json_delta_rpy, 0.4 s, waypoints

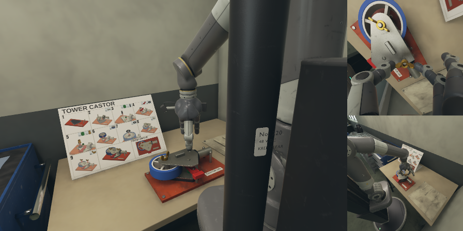R 387 156 123, 3 0 -100, 98 -20 3, 45, tips 0 -36 176, 30 95 176, 0 32 178, -30 95 176. Base. Camera -244 256 435, 95 -7 -31, -9 -99 -6

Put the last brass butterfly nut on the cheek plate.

{"arm": {"position": {"x": 0.4, "y": 0.4, "z": -10.0}, "rotation": {"roll": 0.1, "pitch": -0.2, "yaw": 0.0}, "grip": 0.20, "thumb": {"thumb_x": 0.0, "thumb_y": 7.3, "thumb_z": -1.6}, "index": {"index_x": 0.0, "index_y": 0.5, "index_z": 0.0}, "middle": {"middle_x": 0.0, "middle_y": -10.8, "middle_z": -2.6}, "ring": {"ring_x": 0.0, "ring_y": 0.1, "ring_z": -0.1}}, "base": {"forward": 0.1, "left": 0.0, "turn_left": 0.0}}
